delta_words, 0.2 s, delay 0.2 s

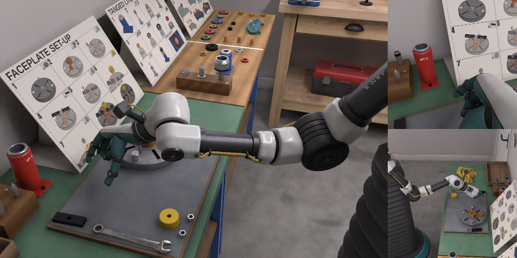R -214 543 603, -48 79 -38, -63 0 78, 55, tips 15 -1 124, 15 94 126, 6 43 74, -10 40 66, -22 39 59. Base. Camera 633, 0 58 81, 100 0 0

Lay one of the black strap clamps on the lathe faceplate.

R left 29 down 13 near 33 tipnear 2 ccw 26 tipleft 1 open 1t500500500m500500500r500500500l500500499 B500500500
